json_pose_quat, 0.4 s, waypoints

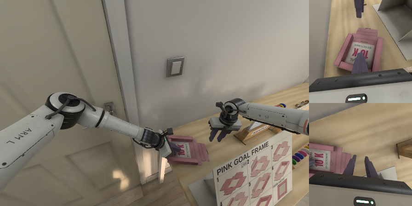R 594 -264 60, 9 -3 -100, 10 -99 4, 34. L 520 -59 20, 31 -61 -73, -89 -45 0, 0. Base. Camera 156 15 610, 79 14 -60, 17 -99 0
{"right": {"position": [0.594, -0.264, 0.060], "rotation": [0.016, 0.998, 0.049, 0.045], "gripper": 0.034}, "left": {"position": [0.520, -0.059, 0.020], "rotation": [0.191, 0.792, -0.488, 0.314], "gripper": 0.000}, "base": [0.000, 0.000, 0.000]}

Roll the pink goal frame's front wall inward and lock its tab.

{"right": {"rotation": [0.019, 0.998, 0.046, 0.042]}, "left": {"position": [0.529, -0.059, 0.014]}}
